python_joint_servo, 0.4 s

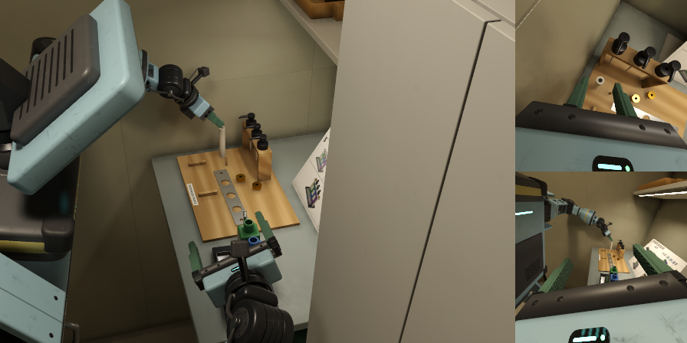R joints 50 36 -16 122 -62 66 -55, 370 -91 410, -8 99 -7, 94 10 34, 110. L joints 89 96 -94 93 -111 34 32, 434 677 153, 60 23 -77, 36 -93 0, 44. Torso joints 493. Base. Camera 282 -795 1081, 15 78 -60, 98 -17 2
right.servo_j([0.880, 0.630, -0.286, 2.123, -1.079, 1.147, -0.955])
right.gripper.move(0.110)
left.servo_j([1.545, 1.670, -1.644, 1.627, -1.933, 0.602, 0.566])
left.gripper.move(0.044)
torso.move(0.493)
base.move(0.000, 0.000, 0.000)

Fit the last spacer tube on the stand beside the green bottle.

right.servo_j([0.881, 0.629, -0.287, 2.121, -1.079, 1.147, -0.955])
left.servo_j([1.533, 1.652, -1.653, 1.608, -1.943, 0.582, 0.578])
left.gripper.move(0.032)
